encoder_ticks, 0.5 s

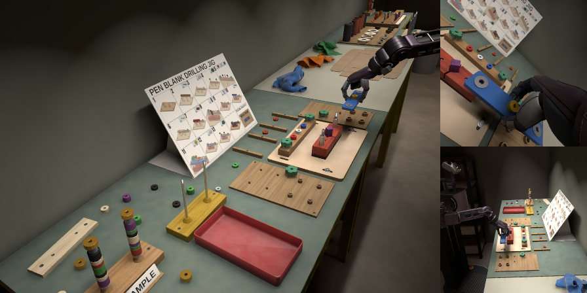R joints 108 58 -108 116 70 -56 48, 510 -174 122, 1 0 -100, 95 30 1, 32, tips 13 17 105, 20 61 105, 6 62 105, -8 35 48, -18 35 43. Torso joints 629. Base. Camera -35 866 588, 67 -54 -51, -65 -76 -5
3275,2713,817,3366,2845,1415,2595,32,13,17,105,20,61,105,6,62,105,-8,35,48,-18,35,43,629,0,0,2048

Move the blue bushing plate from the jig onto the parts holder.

3185,2839,793,3261,2877,1542,2369,17,15,39,98,19,49,102,5,51,102,-8,36,47,-18,34,44,629,0,0,2048
